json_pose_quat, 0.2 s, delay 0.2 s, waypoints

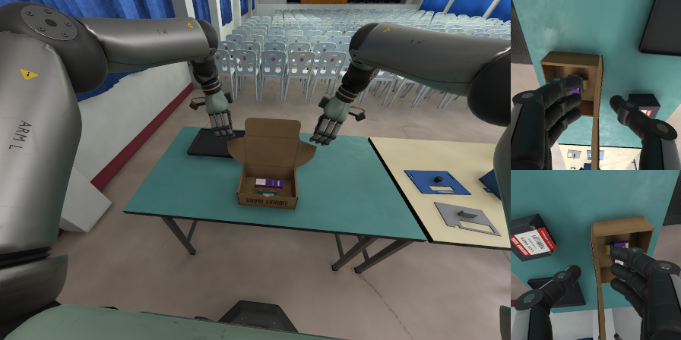R 688 -169 265, 0 28 -96, -100 4 2, 35, tips 0 -28 145, 23 25 146, 0 25 146, -23 25 146. L 684 168 270, 0 -22 -97, 100 0 0, 34, tips 0 27 145, 23 -25 147, 0 -25 146, -23 -25 147. Base. Head 6 46. Camera 137 8 630, 69 7 -72, 10 -99 0
{"right": {"position": [0.688, -0.169, 0.265], "rotation": [0.097, -0.685, 0.715, 0.104], "gripper": 0.035, "thumb": [0.000, -0.028, 0.145], "index": [0.023, 0.025, 0.146], "middle": [0.000, 0.025, 0.146], "ring": [-0.023, 0.025, 0.146]}, "left": {"position": [0.684, 0.168, 0.270], "rotation": [0.080, 0.703, 0.702, -0.080], "gripper": 0.034, "thumb": [0.000, 0.027, 0.145], "index": [0.023, -0.025, 0.147], "middle": [0.000, -0.025, 0.146], "ring": [-0.023, -0.025, 0.147]}, "base": [0.000, 0.000, 0.000], "head": [0.100, 0.797]}

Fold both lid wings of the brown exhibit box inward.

{"right": {"position": [0.688, -0.168, 0.269], "rotation": [0.076, -0.703, 0.703, 0.075], "gripper": 0.036, "thumb": [0.000, -0.029, 0.145], "index": [0.023, 0.025, 0.147], "middle": [0.000, 0.025, 0.147], "ring": [-0.023, 0.025, 0.147]}, "left": {"position": [0.692, 0.167, 0.270], "rotation": [0.082, 0.705, 0.700, -0.077], "gripper": 0.035, "index": [0.023, -0.025, 0.146], "middle": [0.000, -0.026, 0.146], "ring": [-0.023, -0.026, 0.146]}, "head": [0.098, 0.797]}
